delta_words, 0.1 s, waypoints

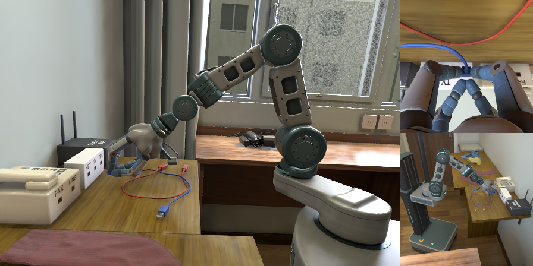R -228 256 668, -74 67 -6, -42 -53 -74, 11, tips 0 -21 156, 21 0 155, 0 9 151, -10 0 151. Base. Camera 321, 1 21 98, 100 -6 0

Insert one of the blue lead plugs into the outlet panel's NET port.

R left 29 down 11 away 2 cw 2 close 11t500512494i480499489m500492495r509500494 B500500500
